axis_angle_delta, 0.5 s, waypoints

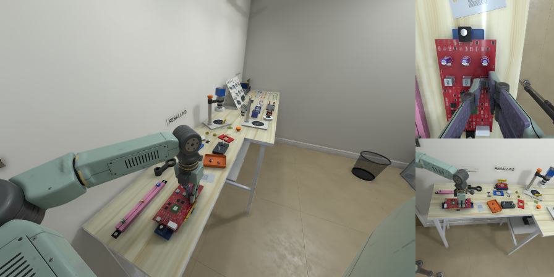R 566 -189 57, 0 1 -100, -84 -54 -1, 12. Base. Camera 232 -49 521, 72 -46 -52, -54 -84 0

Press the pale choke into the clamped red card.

position: 0.0 0.0 -0.3; rotation: 0.51 0.86 0.00 0.5; gripper: 0.0
